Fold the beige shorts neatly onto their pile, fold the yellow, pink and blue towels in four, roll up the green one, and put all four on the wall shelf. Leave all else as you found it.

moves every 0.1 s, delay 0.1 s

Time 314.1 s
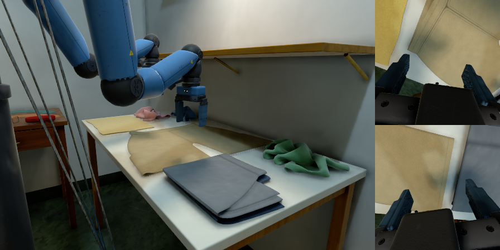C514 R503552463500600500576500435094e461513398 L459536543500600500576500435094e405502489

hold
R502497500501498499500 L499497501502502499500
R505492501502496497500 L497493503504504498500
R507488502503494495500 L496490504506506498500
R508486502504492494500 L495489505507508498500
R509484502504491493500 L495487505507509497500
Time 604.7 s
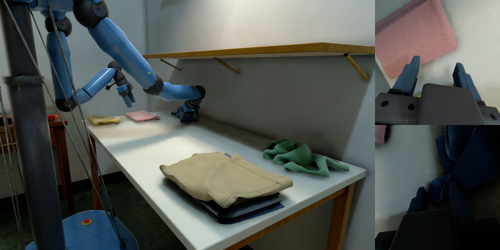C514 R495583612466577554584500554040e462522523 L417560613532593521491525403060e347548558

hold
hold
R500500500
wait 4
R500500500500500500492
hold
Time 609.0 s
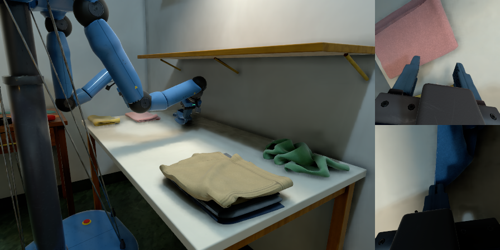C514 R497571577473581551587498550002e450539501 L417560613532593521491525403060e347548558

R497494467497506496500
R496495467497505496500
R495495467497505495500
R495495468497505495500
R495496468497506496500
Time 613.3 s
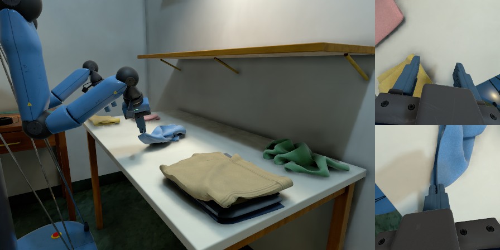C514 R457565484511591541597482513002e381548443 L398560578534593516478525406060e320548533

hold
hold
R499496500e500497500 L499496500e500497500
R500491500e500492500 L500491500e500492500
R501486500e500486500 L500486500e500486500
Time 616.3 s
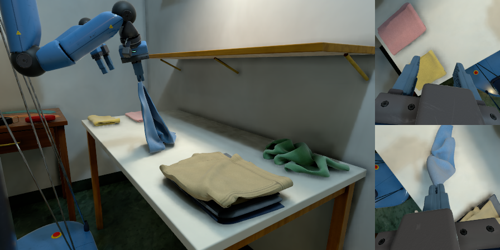C514 R457515485511591541597482513002e381498444 L398511578534593516478525406060e320498533

hold
hold
hold
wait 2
R504495503500500497500
R507490507500499494500
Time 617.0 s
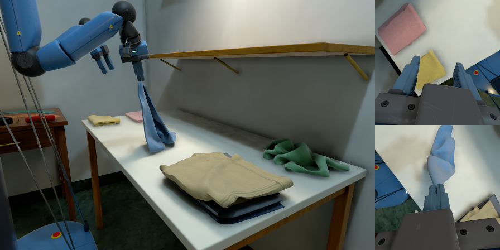C514 R457515485511591541597482513002e381498444 L398511578534593516478525406060e320498533

R509488510500498493500
R510486511501498492500
R511484512501499491500
R512484512501499490500
R512483513501498489500
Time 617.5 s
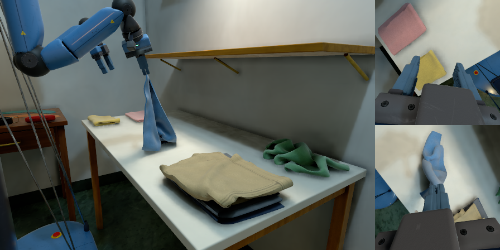C514 R462508490522588541594469516002e384498444 L398511578534593516478525406060e320498533

R512481513500498489500
R512479514500498489500
R512479513501497488500
R511478513501497487500
R511477513501498487500
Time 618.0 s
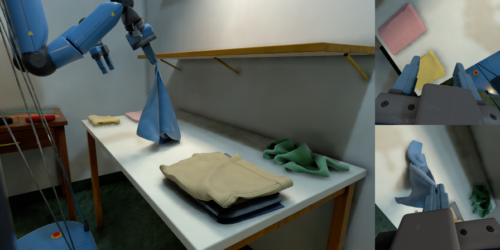C514 R468499496536583543586452519002e387498446 L398511578534593516478525406060e320498533

R510477512500498488500
R509477511499498489500
R508478510499498491500
R508478510498498492500
R507478509498498493500
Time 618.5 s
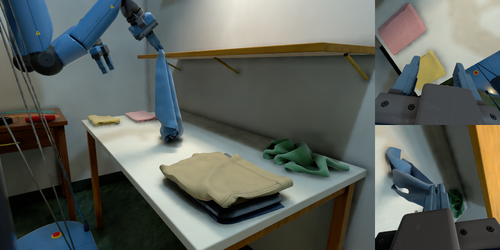C514 R474486503553573544571434523002e391497449 L398511578534593516478525406060e320498533

R506478508498498493500
R506479507498498493500
R505480507498499493500
R504481506498499493500
R504482506498499494500
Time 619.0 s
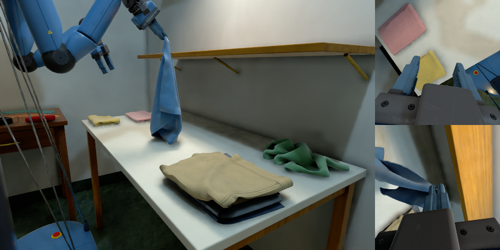C514 R478475508560567543562426528002e398496455 L398511578534593516478525406060e320498533

R504483505499499495500
R503484504499499495500
R502486503498499495500
R501488502498499496500
R500492502
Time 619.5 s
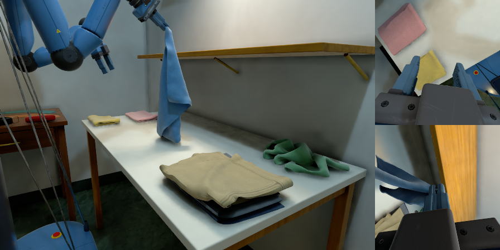C514 R479466510566562542554422532002e402494459 L398511578534593516478525406060e320498533

hold
hold
hold
hold
hold
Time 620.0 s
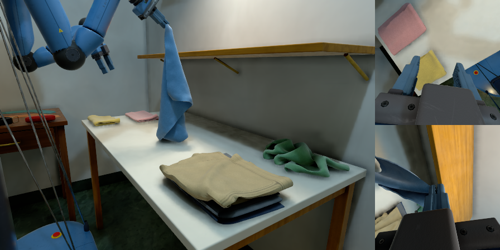C514 R479464511567562542552421533002e403494460 L398511578534593516478525406060e320498533

hold
hold
hold
hold
hold
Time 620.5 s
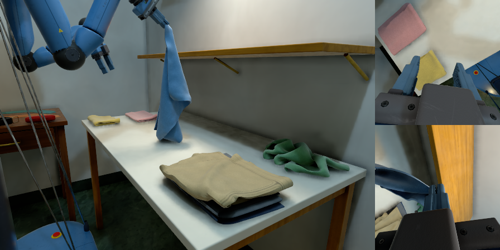C514 R479464511567562542552421533002e403494460 L398511578534593516478525406060e320498533

hold
hold
hold
hold
hold
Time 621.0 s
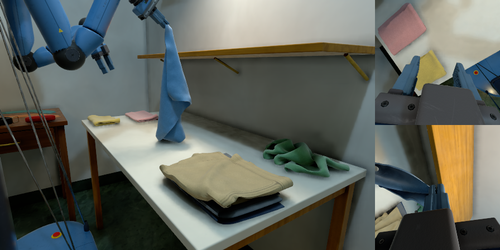C514 R479464511567562542552421533002e403494460 L398511578534593516478525406060e320498533

hold
hold
hold
hold
hold
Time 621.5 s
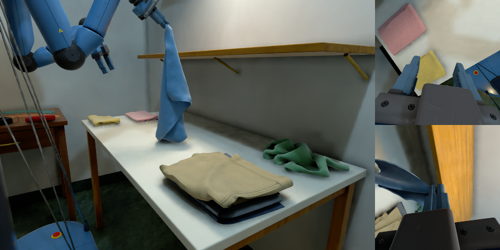C514 R479464511567562542552421533002e403494460 L398511578534593516478525406060e320498533

hold
hold
hold
hold
hold
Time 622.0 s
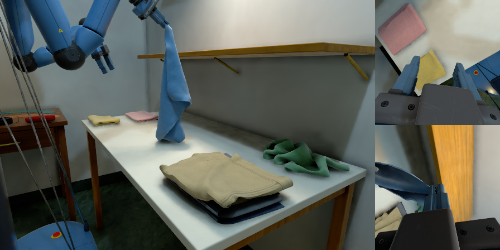C514 R479464511567562542552421533002e403494460 L398511578534593516478525406060e320498533

hold
hold
hold
hold
hold
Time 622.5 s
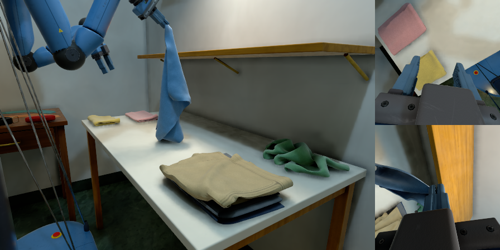C514 R479464511567562542552421533002e403494460 L398511578534593516478525406060e320498533

hold
hold
hold
hold
hold
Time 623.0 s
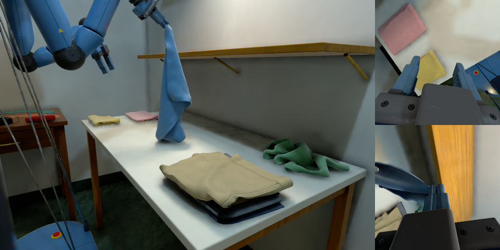C514 R479464511567562542552421533002e403494460 L398511578534593516478525406060e320498533

hold
hold
hold
hold
hold
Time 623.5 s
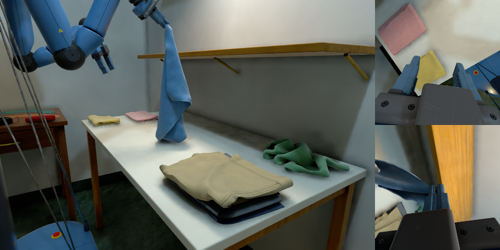C514 R479464511567562542552421533002e403494460 L398511578534593516478525406060e320498533

hold
hold
hold
hold
hold
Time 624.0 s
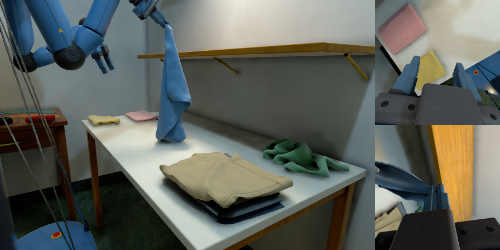C514 R479464511567562542552421533002e403494460 L398511578534593516478525406060e320498533

hold
hold
hold
hold
hold
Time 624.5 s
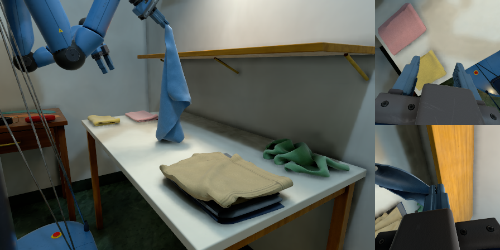C514 R479464511567562542552421533002e403494460 L398511578534593516478525406060e320498533

hold
hold
hold
B499499500
R500500501 B499498501
R499500502 B499497501
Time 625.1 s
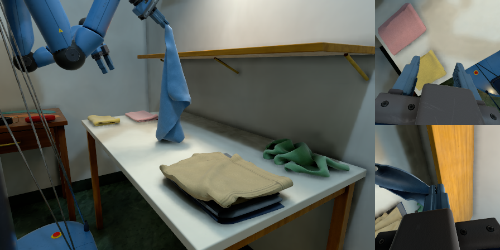C514 R479464511567562542552421533002e403494460 L398511578534593516478525406060e320498533

R499499502 B499496502
R499499503 B498494502
R499499504 B498493502
R498499504500501500500 B498493502
R498500504 B498492503
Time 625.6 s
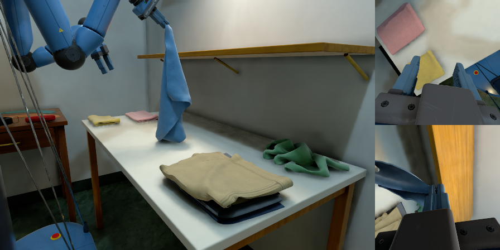C514 R479464511566562542552421533002e404493458 L398511576534593516479524405060e320498530

R498500506 B497491504
R498499507 B497490504
R498499506501501499500 B497490504
R498499506 B496488504
R497500508500501500500 B496487504
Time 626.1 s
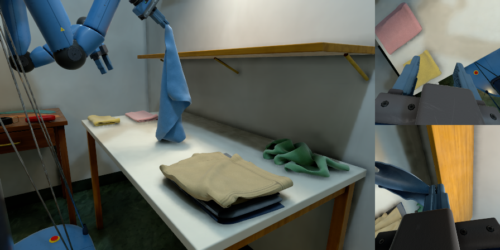C514 R479464511567561542552421533002e405493456 L398511572534593517480525405060e321498525

R497499508 B496487505
R498499508500501500500 B496487505
R497500509 B496486505
R496500509500501499500 B496485506
R497499509 B495485506
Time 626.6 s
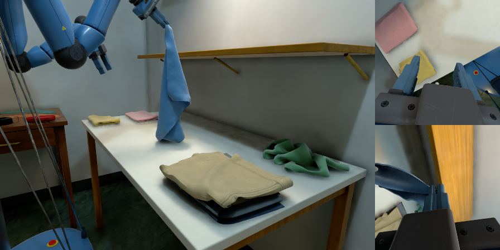C514 R479464511566562542552421533002e408493452 L398510566533593517482525405060e322498517

R497499509500501500500 B495485505
R497499509500501500500 B495484505
R497499510500501500500 B495484506
R497500511500501500500 B495484506
R497500511500501500500 B495484506
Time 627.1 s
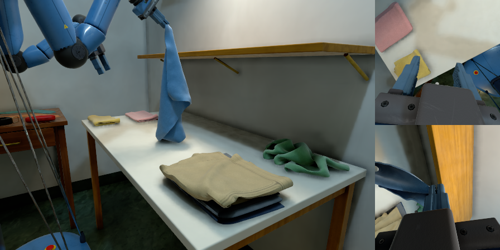C514 R479464511566562542552421533002e410492449 L399510558533593518484525404060e324498508

R496500511500501499500 B495484506
R496499510500501499500 B495484506
R496499509500501500500 B495484506
R497499509500501500500 B495484506
R497500510500501500500 B495484506
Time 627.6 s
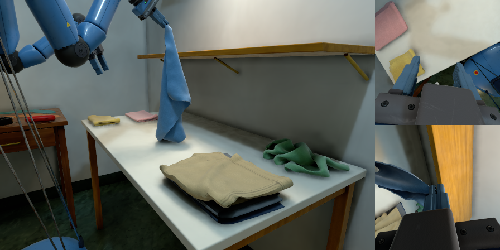C514 R479464511567561542552421533002e413491445 L399511552533593519486525404060e326498499

R497500510500501500500 B496485506
R497499509 B496485506
R497499509500501500500 B496485505
R497500509 B495486505
R498500508500501500500 B496487505
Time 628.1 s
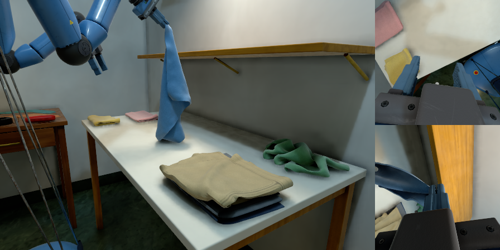C514 R479464511566562542552421533002e416489442 L400511544532593520488525404060e328498491

R497499508 B496488505
R497499508501501499500 B496488504
R498500507 B496489504
R498499506500501500500 B497490504
R498499506 B498491503
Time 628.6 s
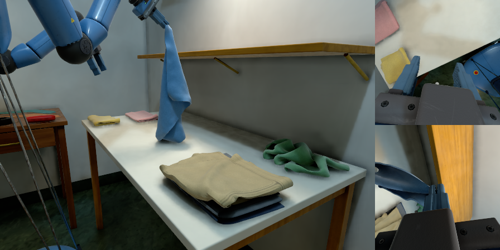C514 R479464511567561542552421533002e417489439 L401511539532593520490525404060e329498484

R498500506 B498491503
R498500505 B498492503
R498499504500501499500 B498493503
R498499503 B498495502
R499499503 B498496501
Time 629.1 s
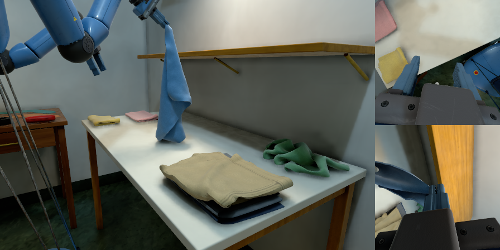C514 R480464511567561542552421533002e419488437 L402511535532593521491525403060e331498479

R499499503500500500500 B499497501
B499497501
R499500501
hold
hold
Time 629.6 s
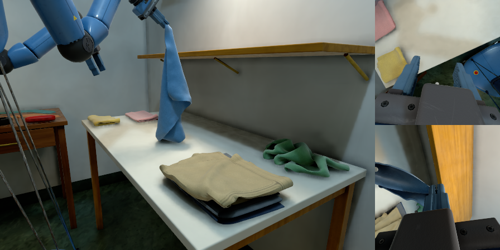C514 R479464511567561542552421533002e419487437 L402511533532593521491525403060e331498477

hold
hold
hold
hold
hold
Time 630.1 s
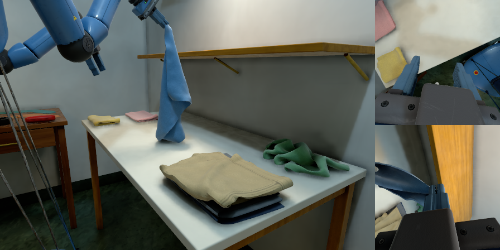C514 R479464511567561542552421533002e419487437 L402511533532593521491525403060e331498477

L507503495499500496500
L514506490498500492500
L518508486497501490500
L520509484496501488500
L522510483496501486500
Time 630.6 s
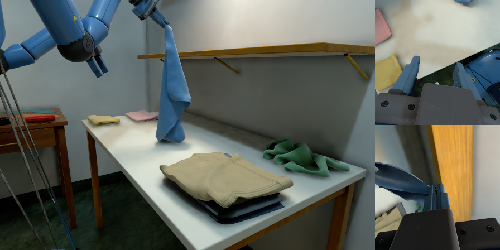C514 R479464511567561542552421533002e419487437 L407513529540590518493523403060e328498475

L525510482496501485500
L527511480496501484500
L528512479495501483500
L528512479495501482500
L528511479495501482500
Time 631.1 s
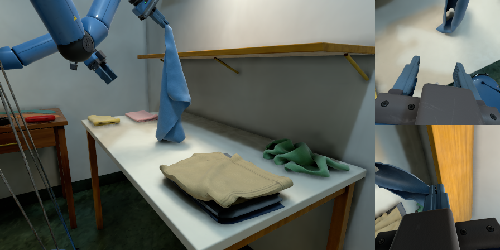C514 R479464511567561542552421533002e419487437 L421519519564576510497516401060e320497470

L528511479495501483500
L528510479495501483500
L526510480495501483500
L524509481496501484500
L522508483496501485500
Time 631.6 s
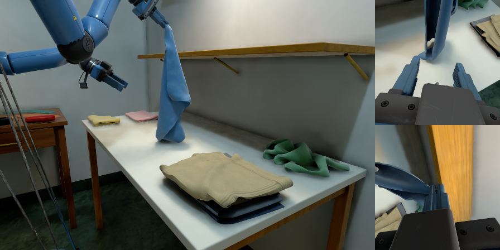C514 R479464511567561542552421533002e419487437 L436525508585553503499507400060e315496470

L521507485496501487500
L518507486497500489500
L514506488498500491500
L508503494499500494500
hold
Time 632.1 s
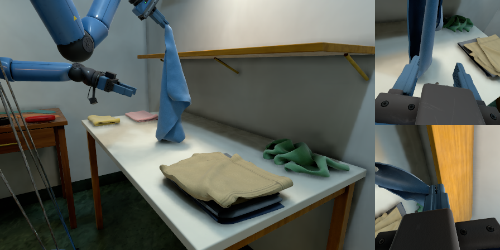C514 R479464511567561542552421533002e419487437 L446529500594533499499500400060e317497473

hold
hold
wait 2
L499500499
hold
hold
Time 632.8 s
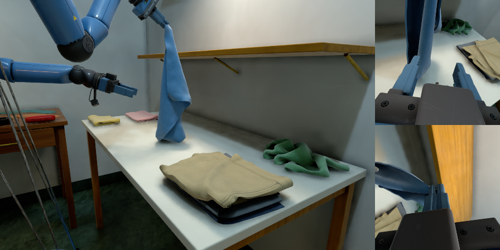C514 R479464511567561542552421533002e419487437 L447530499595531499499500400060e317497473

hold
R500496500 L498501503500499500500
R500493500 L496503506500497500500
R500491500501500499500 L495504508500496501500
R500490500 L494504509500496501500
R500488500501500498500 L494504510500495500500
